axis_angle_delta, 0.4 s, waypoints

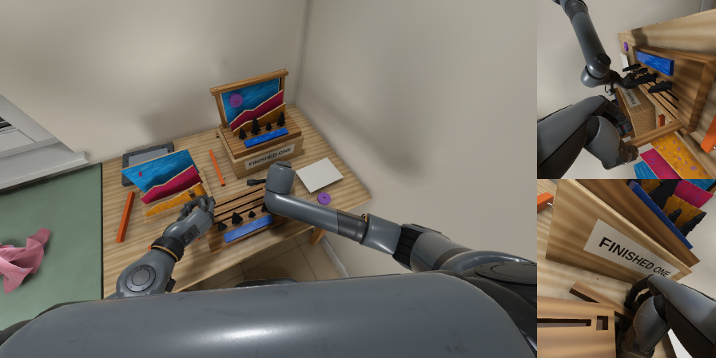R 508 -73 -1, 0 -5 -100, 98 -19 1, 9, tips 17 28 107, 26 64 109, 6 44 75, -13 40 67. L 363 179 144, 86 31 -40, -34 94 -1, 25, tips 17 -26 124, 25 -67 124, 6 -67 124, -13 -40 66. Base. Head -4 57. Camera 119 -5 638, 54 -4 -84, -8 -100 0

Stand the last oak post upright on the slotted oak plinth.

right position: 0.1 0.0 -0.2; rotation: 0.24 0.96 0.14 0.1; gripper: 0.3; thumb: 0.0 0.4 0.0; index: 0.0 -0.5 0.0; middle: 0.0 0.0 0.0; ring: 0.0 0.1 -0.1
left position: 0.1 0.0 0.0; rotation: 0.07 0.25 -0.97 0.4; gripper: 2.5; thumb: 0.0 0.0 0.0; index: 0.0 0.0 0.0; middle: 0.0 0.0 0.0; ring: 0.0 0.0 0.0
base: 0.0 0.0 0.0
